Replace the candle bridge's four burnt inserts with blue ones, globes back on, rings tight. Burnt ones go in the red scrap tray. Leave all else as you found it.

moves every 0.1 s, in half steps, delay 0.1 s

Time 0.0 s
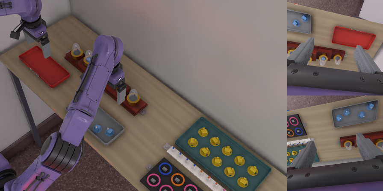C553 R484751445500600500427500568094e456718369 L411760503500600500426500567094e331718483

hold
R500496500 L500496500
R500484500e500484500 L500484500e500484500
R500466500e500466500 L500466500e500466500
R500448500e498450501 L500448500e500450500
R497434499e495444504 L499434498e503444497
R499436498e497446503 L499436498e503444497
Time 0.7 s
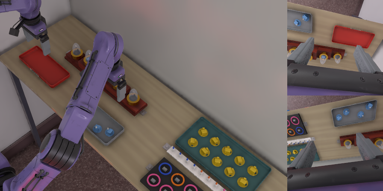C553 R484746445500600500427500568094e456713369 L411755503500600500426500567094e331714483

R500440500e499446503 L500440500e501446497
R500446500e500446500 L500446500e500446500
R500448500e500446500 L500448500e500446500
R500450500e500448500 L500450500e498448501
R500452500e502448499 L498452501e498448501
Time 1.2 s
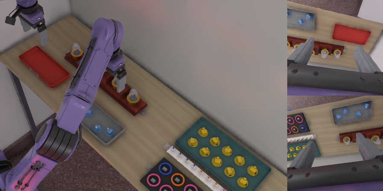C553 R484733445500600500426500568094e455702370 L411742503500600500426500567094e331702483

R500458500e505450496 L500458500e497450503
R500474500e504462494 L500472500e497462505
R500488500
L500498500
hold
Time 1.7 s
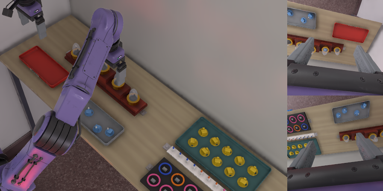C553 R484726445500600500426500568094e456693369 L411734503500600500426500567094e331693483

hold
hold
B500500499
B500500493
B500500483
B500500471
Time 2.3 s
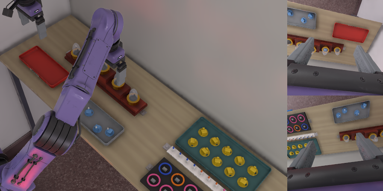C553 R484725444500600500427500568094e456693368 L412735503500600500427500568094e331693483

R503500497 L503498497 B500500460
R503500495 B500500450
L503498497 B500500442
L501500497 B500500435
L501500497 B500500428
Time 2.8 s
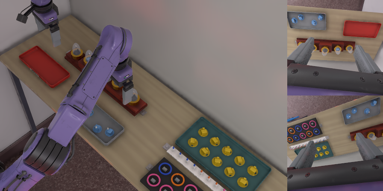C553 R492725425500600500438500578094e452693354 L429734493500600500437500578094e346693486

R499498498 B500500423
B500500419
R501500496 B500500417
B500500416
B500500417
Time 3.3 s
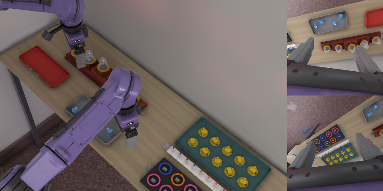C553 R497725386500600500462500592094e440693328 L456735469500600500461500592094e374693485

B500500420
R498498501 B500500424
B500500429
B500500436
B500500444
